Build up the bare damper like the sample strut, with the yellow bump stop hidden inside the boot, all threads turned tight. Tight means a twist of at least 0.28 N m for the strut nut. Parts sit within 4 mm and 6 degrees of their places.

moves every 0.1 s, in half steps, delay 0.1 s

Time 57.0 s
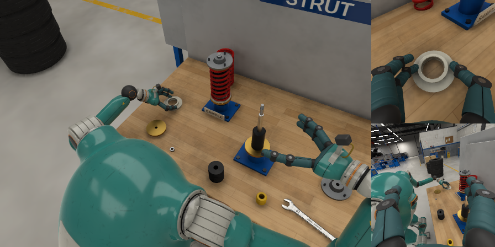C550 R542648354432507573573512567126t500425646i512574647m488574647e562714295 L452763504574561528526513404067t500542645i512454647m488463649e361739432

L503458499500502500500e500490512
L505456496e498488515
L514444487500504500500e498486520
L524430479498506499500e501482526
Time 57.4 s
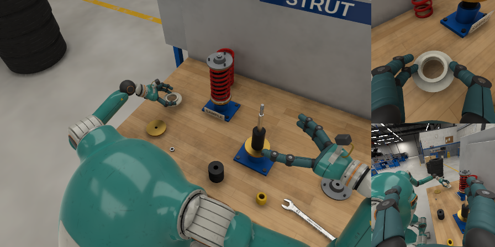C550 R542648354432507573573512567126t500425646i512574647m488574647e562714295 L452754504574561527525512404066t500542645i512454647m488463649e360737434

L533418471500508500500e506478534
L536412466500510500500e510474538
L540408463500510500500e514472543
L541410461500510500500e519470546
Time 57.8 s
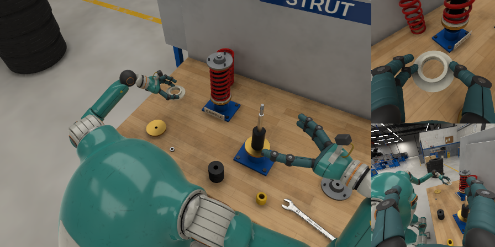C550 R542648354432507573573512567126t500425646i512574647m488574647e562714295 L460736497576561522519512403066t500542645i512454647m488463649e361732441

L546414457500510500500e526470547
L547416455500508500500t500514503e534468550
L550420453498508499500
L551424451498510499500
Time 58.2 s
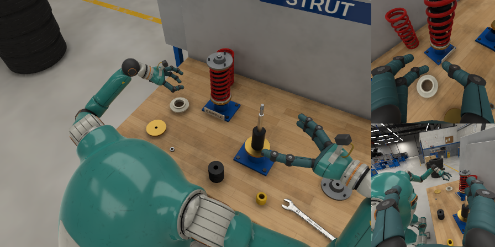C550 R542648354432507573573512567126t500425646i512574647m488574647e562714295 L469718487577561518513513402045t500531644i512454647m488485645e367725452

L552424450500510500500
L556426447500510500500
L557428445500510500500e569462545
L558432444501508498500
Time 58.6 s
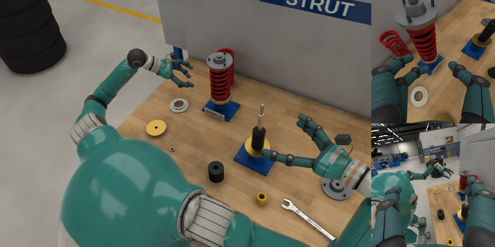C550 R542648354432507573573512567126t500425646i512574647m488574647e562714295 L481701476578561512505512401054t500540646i512454647m488485645e378716463

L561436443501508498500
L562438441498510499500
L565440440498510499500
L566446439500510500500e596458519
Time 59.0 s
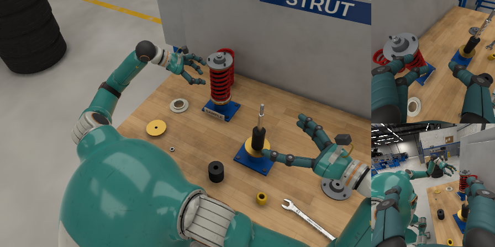C550 R542648354432507573573512567126t500425646i512574647m488574647e562714295 L494687463579561507499512401054t500540646i512454647m488485645e395707471

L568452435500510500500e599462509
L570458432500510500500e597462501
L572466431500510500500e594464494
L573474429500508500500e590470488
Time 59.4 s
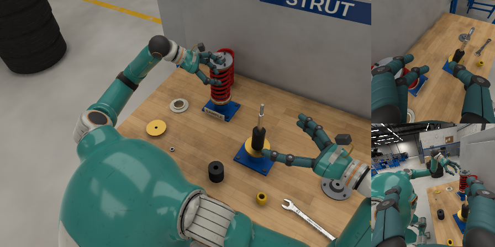C550 R542648354432507573573512567126t500425646i512574647m488574647e562714295 L509678448579561501492512401054t500540646i512454647m488485645e416697473

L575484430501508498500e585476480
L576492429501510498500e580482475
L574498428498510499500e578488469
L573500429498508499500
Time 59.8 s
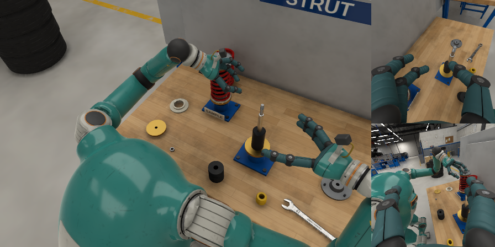C550 R542648354432507573573512567126t500425646i512574647m488574647e562714295 L526675433579561496485513402054t500540646i512454647m488485645e435691469

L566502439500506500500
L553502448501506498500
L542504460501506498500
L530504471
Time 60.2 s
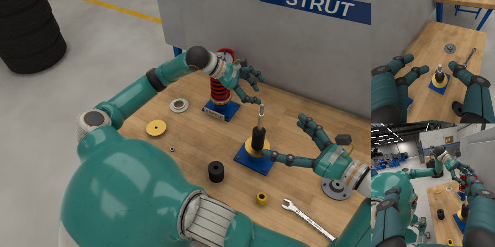C550 R542648354432507573573512567126t500425646i512574647m488574647e562714295 L539675420579561492480512403054t500540646i512454647m488485645e449688462

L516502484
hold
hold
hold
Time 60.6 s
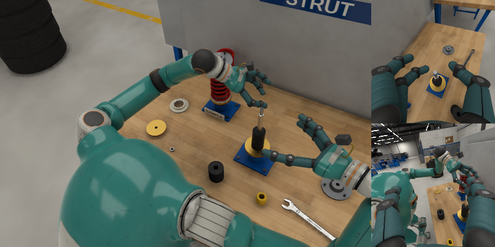C550 R542648354432507573573512567126t500425646i512574647m488574647e562714295 L542675417579561491479513403054t500540646i512454647m488485645e453688459

hold
L484512512t500501500i500506500m500479502
L466524527t500508500i500499500m500469502
L449536544500496500500i500499500e445544526
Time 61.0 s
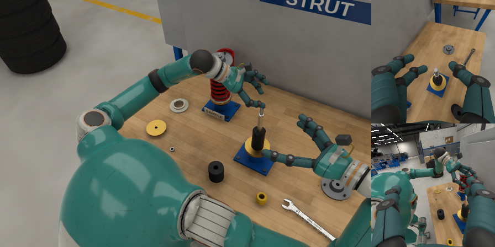C550 R542648354432507573573512567126t500425646i512574647m488574647e562714295 L540677418579561491479513403058t500541646i512456647m488476646e451689460

L437544553500494500500e428552528
L429552558499494502500t500502500e414552529
L426552559499496502500e406550526
L425554561500496500500
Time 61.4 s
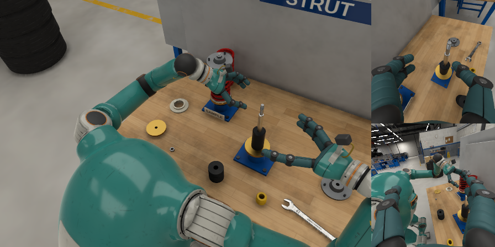C550 R542648354432507573573512567126t500425646i512574647m488574647e562714295 L526687430579561494483512402076t500548646i512454647m488455647e437699466

L425552561500494500500m500499500
L426552559500494500500
L426554559499496502500
L426554559499494502500e389536488
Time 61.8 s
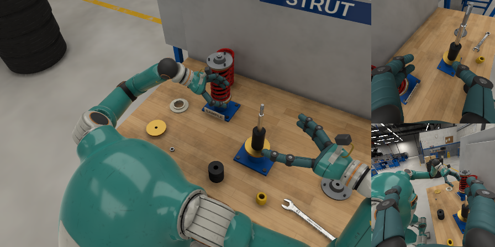C550 R542648354432507573573512567126t500425646i512574647m488574647e562714295 L509698443580561497487512402077t500548646i512454647m488454647e413708470

L426552559500494500500e389532480
L425552561500494500500e388526474
L425552561500494500500e392520467
L426554559
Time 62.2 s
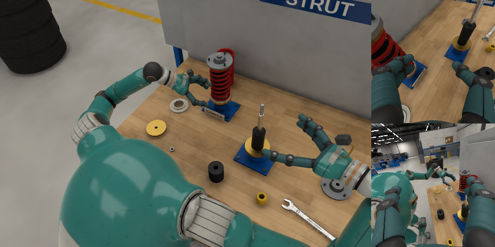C550 R542648354432507573573512567126t500425646i512574647m488574647e562714295 L493710456580561500491512401077t500548646i512454647m488454647e389715466

L428554560500496500500
L427554562500494500500
L425552561502494501500
L425552561501494503500e434512450
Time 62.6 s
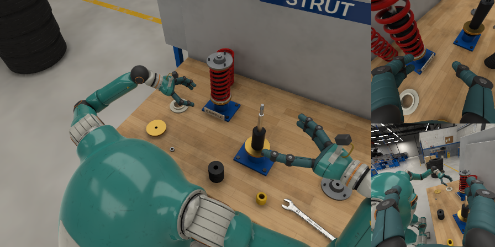C550 R542648354432507573573512567126t500425646i512574647m488574647e562714295 L477721470580560503495512401077t500548646i512454647m488454647e367718457

L426554559499494502500
L426554559500494500500
L426554559500494500500
L431556559500494500500
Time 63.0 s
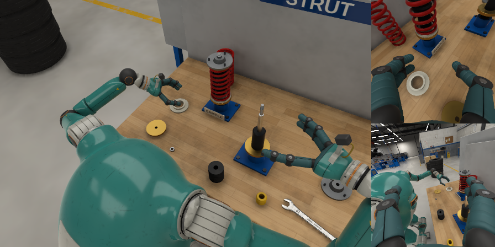C550 R542648354432507573573512567126t500425646i512574647m488574647e562714295 L461733483579561506499512401077t500548646i512454647m488454647e354720446

L436558558500494500500
L451558552500494500500
L468556544500494500500
L490550529
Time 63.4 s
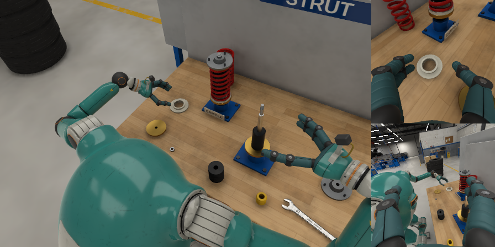C550 R542648354432507573573512567126t500425646i512574647m488574647e562714295 L449745495579560510503512401077t500548646i512454647m488454647e350722440

L504536516502496501500
L508520507
hold
hold
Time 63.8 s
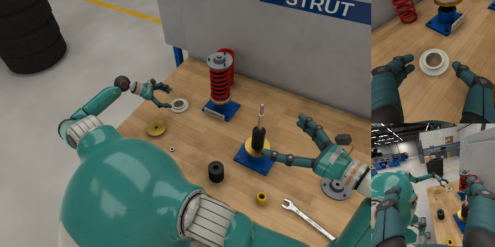C550 R542648354432507573573512567126t500425646i512574647m488574647e562714295 L449752498579561512505512401077t500548646i512454647m488454647e352725439

hold
L515516502e515514502
L530534504e526522506
L538542506e533524507
L536542505499498502500e533522507
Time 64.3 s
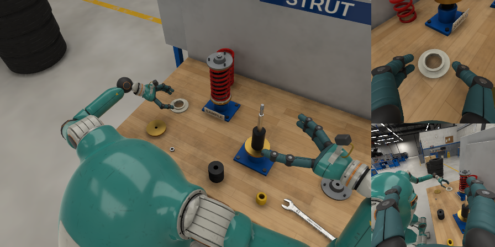C550 R542648354432507573573512567126t500425646i512574647m488574647e562714295 L452755499579561512505512401077t500548646i512454647m488454647e355728439

L532536505
L524528502
L512514503
hold
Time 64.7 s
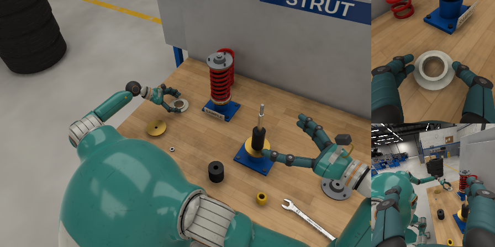C550 R542648354432507573573512567126t500425646i512574647m488574647e562714295 L459763500578561512506512401077t500548646i512454647m488454647e361732441

hold
L500500500
hold
L500502500
hold
L500502500
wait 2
Lt500499500m500509500
Lt500492500m500521500
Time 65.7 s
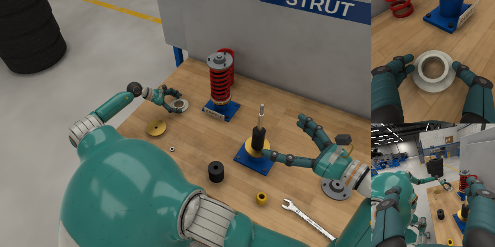C550 R542648354432507573573512567126t500425646i512574647m488574647e562714295 L460764500578561512506512401077t500548646i512454647m488454647e361732441

Lt500486499m500520500
Lt500482498m500521498
Lt500485498m500522496
L500504500500500500500t500483498m500523496
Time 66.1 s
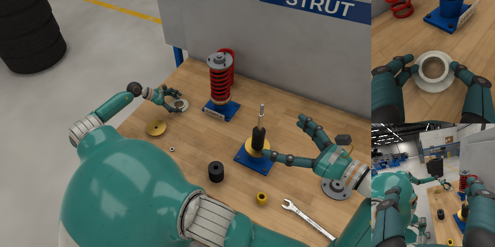C550 R542648354432507573573512567126t500425646i512574647m488574647e562714295 L460763500578561512506512401067t500543646i512454647m488464648e361732441

Lt500480497
Lt500478496
Lt500476495
Lt500475495m500524495
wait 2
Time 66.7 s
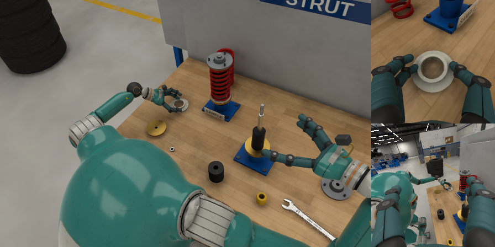C550 R542648354432507573573512567126t500425646i512574647m488574647e562714295 L460763500578561513506513401066t500541645i512454647m488462648e361732441

L500502500
L500500500
hold
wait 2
L500492500
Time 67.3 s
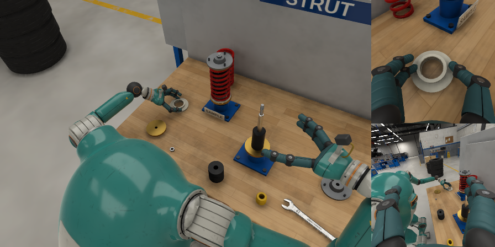C550 R542648354432507573573512567126t500425646i512574647m488574647e562714295 L460763500578561512506512401066t500540645i512454647m488461648e361732441

L500484500
L500476500
L500474500
L500474500
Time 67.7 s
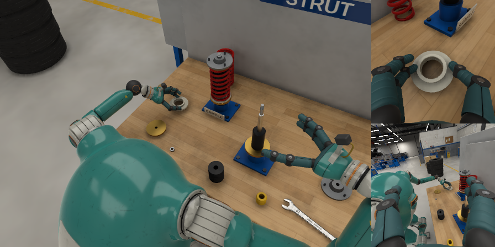C550 R542648354432507573573512567126t500425646i512574647m488574647e562714295 L460760500578561512506512401066t500540645i512454647m488461648e360731441

L500476500
L500484500
hold
hold
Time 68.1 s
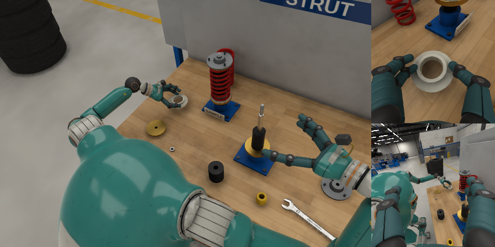C550 R542648354432507573573512567126t500425646i512574647m488574647e562714295 L460756500578561512506512401066t500540645i512454647m488461648e360729443

hold
L500478500
L500456500
L504448498500502500500
L510450490e503486515
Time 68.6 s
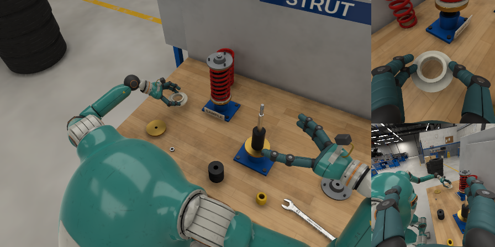C550 R542648354432507573573512567126t500425646i512574647m488574647e562714295 L460751500578561512506512401066t500540645i512454647m488461648e359727444

L521436480500504500500e507484520
L531420470500506500500
L538410462500506500500
L540408459500506500500
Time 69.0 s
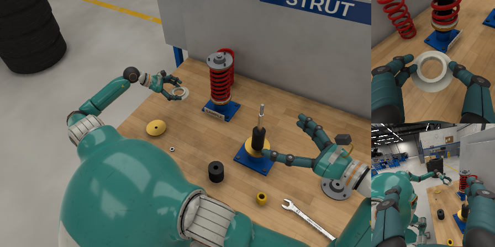C550 R542648354432507573573512567126t500425646i512574647m488574647e562714295 L464737496579561510503512401066t500540645i512454647m488461648e360723449

L544408456500506500500
L546410453500506500500
L551414449500506500500e545468542
L554418446500506500500
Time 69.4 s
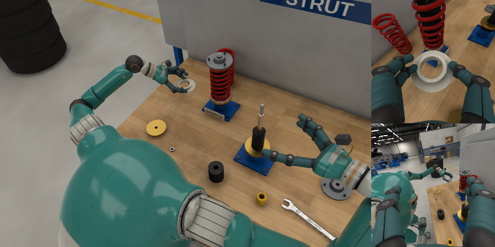C550 R542648354432507573573512567126t500425646i512574647m488574647e562714295 L473718486579561507499513401066t500540645i512454647m488461648e365714458

L556422444498506499500
L557424443498506499500
L559426442501506498500
L561430438501506498500
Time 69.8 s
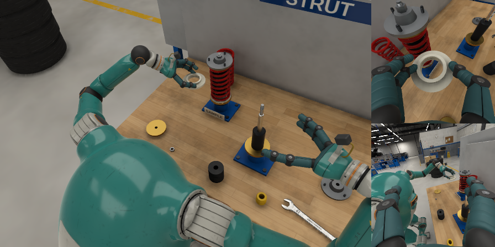C550 R542648354432507573573512567126t500425646i512574647m488574647e562714295 L485701474579561503495512401066t500540645i512454647m488461648e378706467

L562434437500506500500
L563438435500506500500e599464525
L567442433500508500500
L571448430498508499500
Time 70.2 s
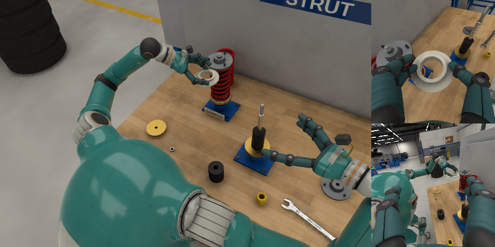C550 R542648354432507573573512567126t500425646i512574647m488574647e562714295 L499686460579561500491513401066t500540645i512454647m488461648e397697474

L572456428501506498500
L574466425501506498500
L576474424500506500500
L578484422500506500500
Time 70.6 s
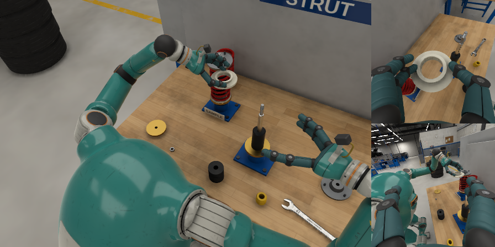C550 R542648354432507573573512567126t500425646i512574647m488574647e562714295 L514677444579561496485513402066t500540645i512454647m488461648e419689474

L576494421500506500500e594486469
L575500423499506497500
L568502431499504497500
L558504441500504500500
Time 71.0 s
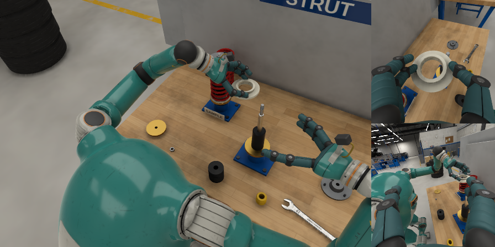C550 R542648354432507573573512567126t500425646i512574647m488574647e562714295 L531675427579561493481513403066t500540645i512454647m488461648e439685468

L544504456500504500500
L531504470
L516502484
hold
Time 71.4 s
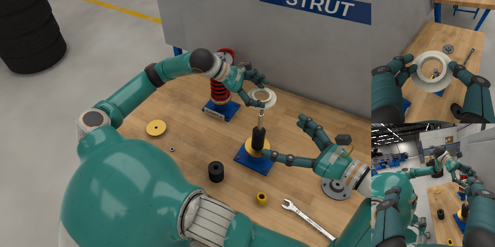C550 R542648354432507573573512567126t500425646i512574647m488574647e562714295 L541676416579561491479512403066t500540645i512454647m488461648e450683462

L500500500
hold
L500504500
L500524500
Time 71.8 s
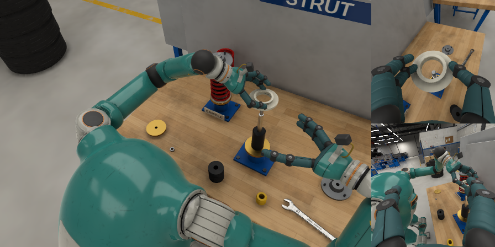C550 R542648354432507573573512567126t500425646i512574647m488574647e562714295 L542676416579561491479512403066t500540645i512454647m488461648e450683462

L498546499
L498566499
L500578500e482560499
L499582502
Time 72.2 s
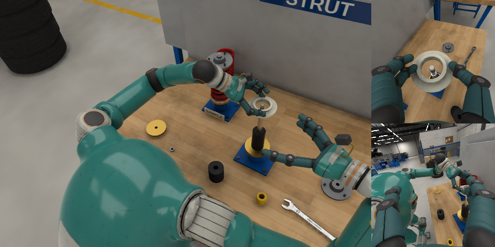C550 R542648354432507573573512567126t500425646i512574647m488574647e562714295 L541687415579561491479512403066t500540645i512454647m488461648e448689462

L500580500
L500572500
L500566500
L500554500
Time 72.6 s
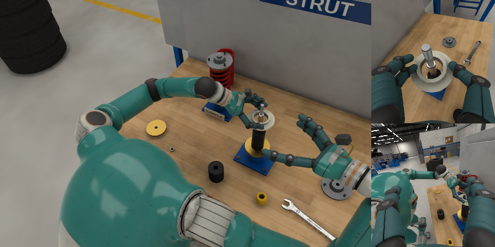C550 R542648354432507573573512567126t500425646i512574647m488574647e562714295 L541703415579561490479512403066t500540645i512454647m488461648e444701462

L500538500
L500520500
hold
hold
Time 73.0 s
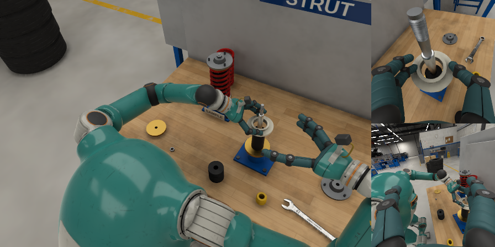C550 R542648354432507573573512567126t500425646i512574647m488574647e562714295 L541710415579561490479512403066t500540645i512454647m488461648e441706461

hold
L500516500
L500532500
L500534500
L500528500
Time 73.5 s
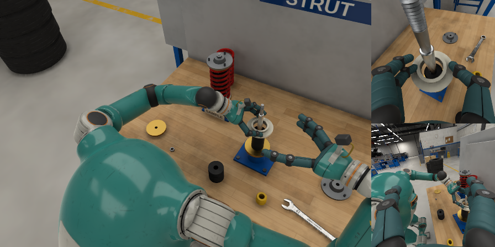C550 R542648354432507573573512567126t500425646i512574647m488574647e562714295 L541714415579561490479512403066t500540645i512454647m488461648e440708461

L500526500
L500530500
L499542502
L498560492t500522504
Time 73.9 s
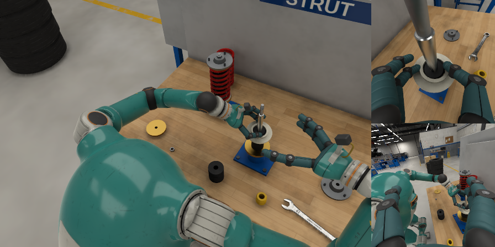C550 R542648354432507573573512567126t500425646i512574647m488574647e562714295 L542719416580560491480513403045t500523642i512454647m488468647e438711460

L497582494t500537503
L499604495t500538502
L505504503500500500500t500539501
Lt500540499
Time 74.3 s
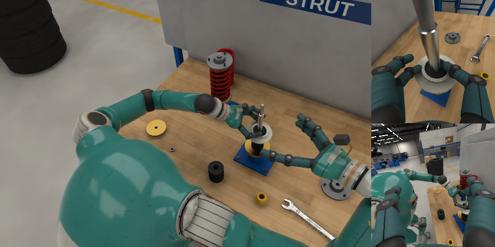C550 R542648354432507573573512567126t500425646i512574647m488574647e562714295 L542719417583556491480514403049t500528643i512454647m488472646e436713460

Lt500540496
L499510481t500536497
Lt500531498
L501510482501502503500t500515500
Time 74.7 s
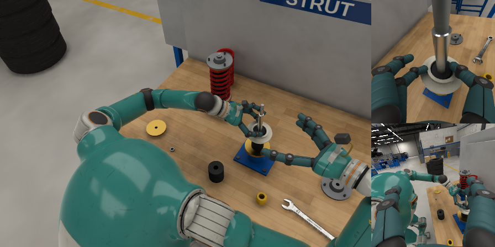C550 R542648354432507573573512567126t500425646i512574647m488574647e562714295 L542718419583555492481514403067t500551644i512454647m488481645e435713461

L501504491t500482503
Lt500474503
L501502494t500478501
L500500496t500487500
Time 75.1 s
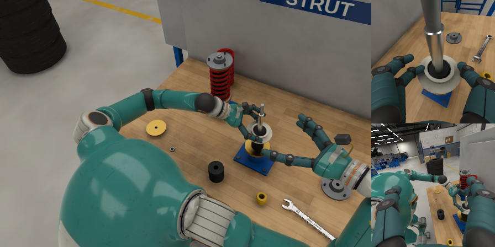C550 R542648354432507573573512567126t500425646i512574647m488574647e562714295 L542719418583556492480515403071t500554645i512454647m488477646e436713460

L499500497t500487500
Lt500491500m500507498
Lt500501500m500502500
L500502496t500508500i500499500m500498500
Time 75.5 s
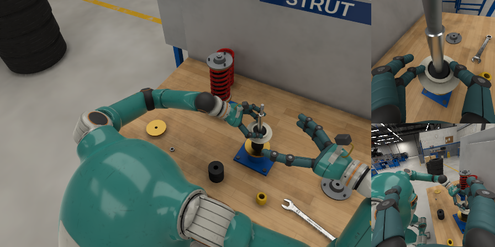C550 R542648354432507573573512567126t500425646i512574647m488574647e562714295 L542718419583556492480515403058t500541646i512454647m488477646e435713461

Lt500509500i500497500m500497500
Lt500509500i500496500m500496500
Lt500509500i500494500m500493500
Lt500507500i500496500m500482500
